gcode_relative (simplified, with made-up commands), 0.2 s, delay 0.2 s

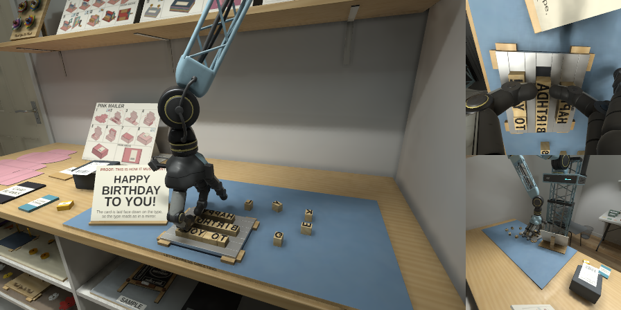R 492 54 41, 5 -1 -100, 99 -16 5, 16, tips 0 -21 158, 30 113 166, 0 19 160, -30 113 166. Camera 16 -167 374, 92 23 -31, 23 -97 -3

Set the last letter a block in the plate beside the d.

G91 G1 X0.0 Y0.0 Z0.0 A0.0 B0.0 C0.0 S18.2
